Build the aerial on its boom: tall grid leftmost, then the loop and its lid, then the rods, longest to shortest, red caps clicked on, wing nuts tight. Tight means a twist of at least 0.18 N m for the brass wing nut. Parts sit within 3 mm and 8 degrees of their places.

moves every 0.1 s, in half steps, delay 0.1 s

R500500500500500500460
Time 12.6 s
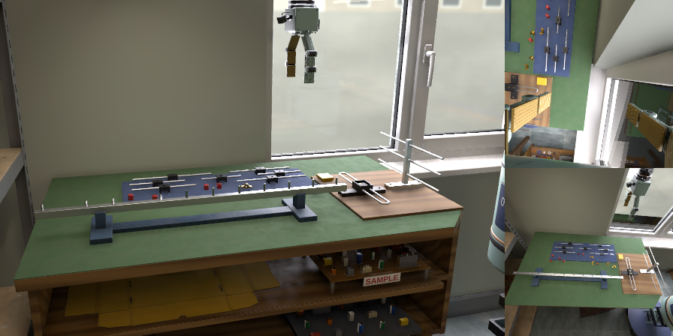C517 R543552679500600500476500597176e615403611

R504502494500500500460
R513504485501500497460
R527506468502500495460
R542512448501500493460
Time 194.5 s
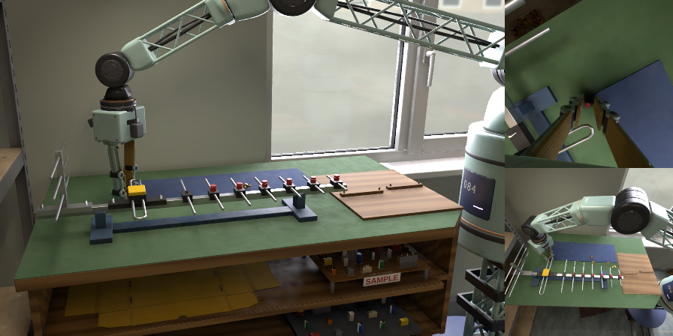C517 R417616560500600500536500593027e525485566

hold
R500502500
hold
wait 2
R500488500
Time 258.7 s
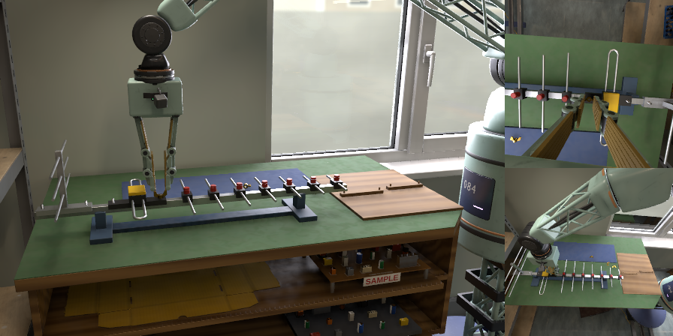C517 R446594531500600500404500472022e544445548

R500500500500414500500
R500500500500414500500
R500500500500416500500
R500500500500416500500
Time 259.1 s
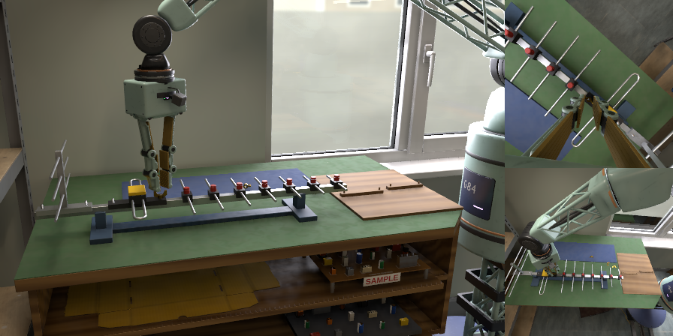C517 R446594531500600500439500421022e544445549

R500500500500416500500
R500502500500422500500
R500508500500450500500
R500514500
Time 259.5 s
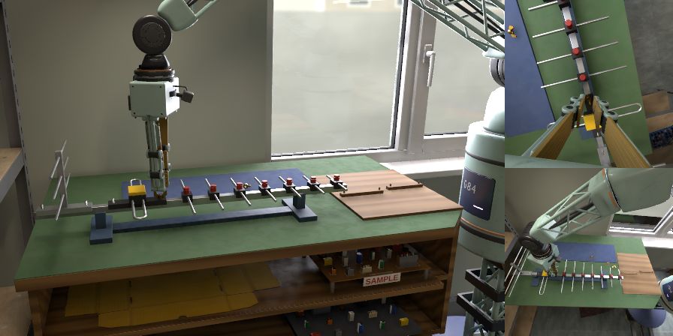C517 R446594531500600500495500400022e544445549

R500516500500498500500
R500514500
hold
hold
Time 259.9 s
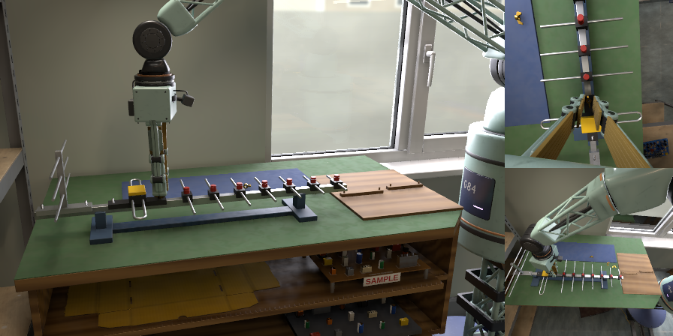C517 R447597531500600500503500400022e543447548

hold
hold
R500500500500500500478
hold
hold
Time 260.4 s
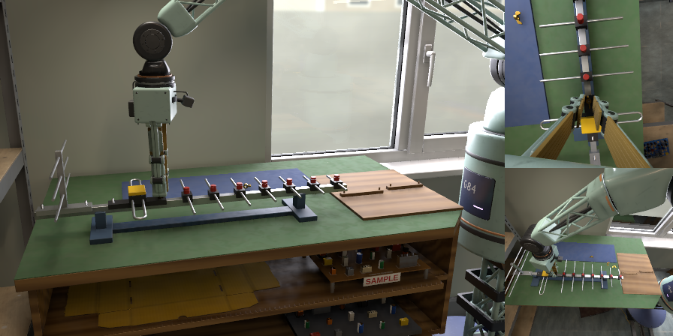C517 R447597531500600500503500400022e543447548

hold
R500500500
hold
R500500500500506500500
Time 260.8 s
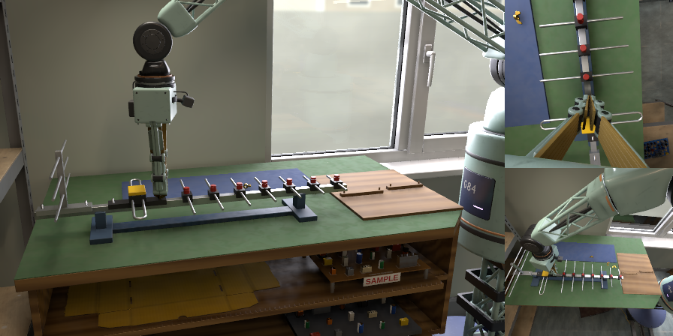C517 R446598531500600500503500400003e543447548

R500500500500534500500
R500500500500566500500
R500500500500582500500
R500500500500586500500
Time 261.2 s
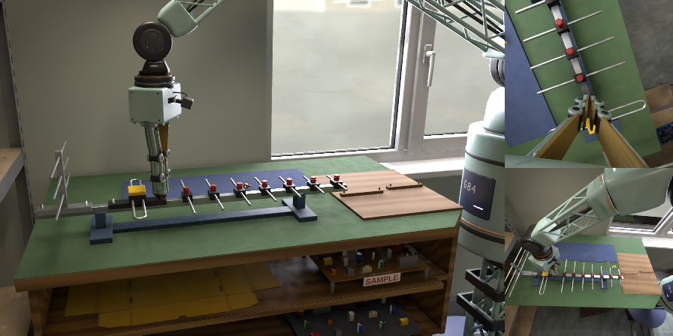C517 R446598531500600500471500404003e543447548

R500500500500586500500
R500500500500584500500
R501500502500584500500
R501500502500586500500
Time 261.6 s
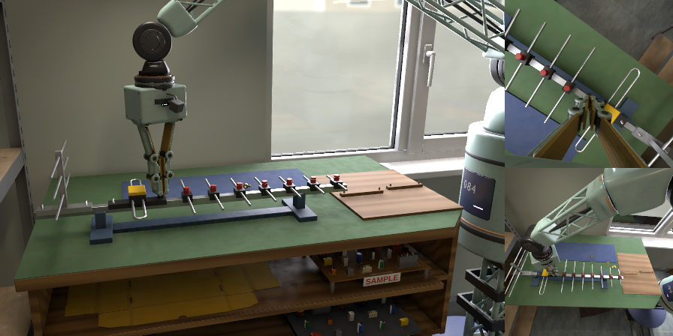C517 R446598530500600500420500439003e543447548

R501500502500586500500
R501500502500584500500
R501500502500584500500
R501500502500584500500
